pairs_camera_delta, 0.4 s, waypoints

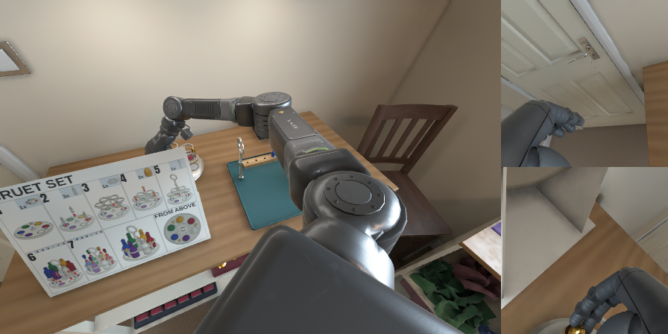R -306 0 689, -2 68 73, -84 39 -38, 6, tips 15 35 124, 24 55 125, 6 56 126, -10 43 56, -22 42 51. L -581 32 150, -2 68 73, 81 44 -39, 96, tips 15 12 123, 21 -106 124, 4 -106 125, -13 -107 122, -28 -104 102. Base. Head -54 46. Camera 603, 2 -68 -73

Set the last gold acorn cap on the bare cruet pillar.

R: position x=+1 y=+2 z=+1 rotation rx=+0.0 ry=+0.1 rz=+0.0 grip=-6 thumb thumb_x=+0 thumb_y=+10 thumb_z=-3 index index_x=-1 index_y=-5 index_z=-2 middle middle_x=-1 middle_y=-6 middle_z=-2 ring ring_x=+0 ring_y=+0 ring_z=+1 little little_x=+1 little_y=-1 little_z=+1 | base forward=+0 left=+0 turn_left=+0.0
